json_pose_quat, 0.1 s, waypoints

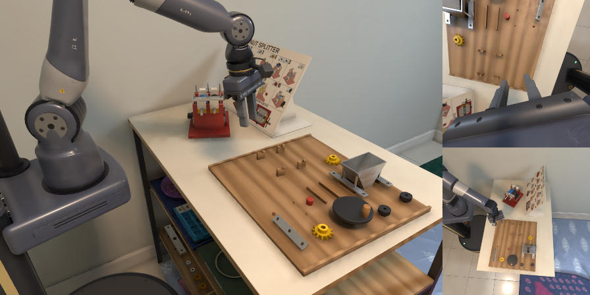R 448 -240 1049, 7 -11 -99, -96 -26 -4, 35. Base. Camera -96 -794 1423, 54 67 -51, 76 -65 -3
{"arm": {"position": [0.448, -0.240, 1.049], "rotation": [0.021, 0.792, -0.607, 0.063], "gripper": 0.035}, "base": [0.000, 0.000, 0.000]}

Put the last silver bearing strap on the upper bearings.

{"arm": {"position": [0.397, -0.391, 1.000], "rotation": [0.017, 0.693, -0.719, 0.056]}, "base": [0.000, -0.001, 0.000]}
